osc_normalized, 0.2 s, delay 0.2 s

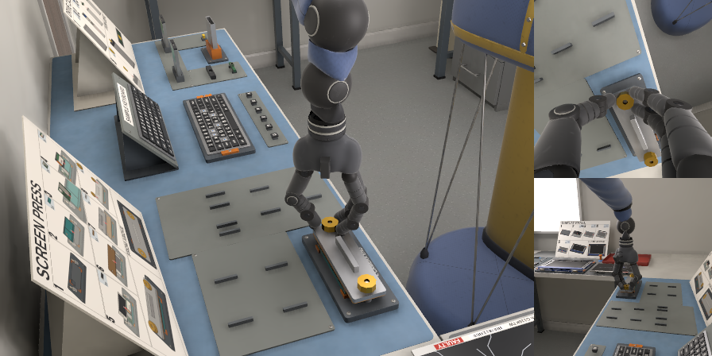R 755 150 54, -1 0 -100, -77 63 0, 23, tips 0 -24 176, 15 19 177, -15 25 178. Camera 1212 802 703, -38 -73 -57, -86 50 -7

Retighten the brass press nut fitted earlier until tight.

[-0.006, -0.003, 0.049, 0.000, 0.000, 0.000, 0.71, 0.000, 0.000, 0.000, 0.000, 0.000, 0.000, 0.000, 0.000, 0.000]
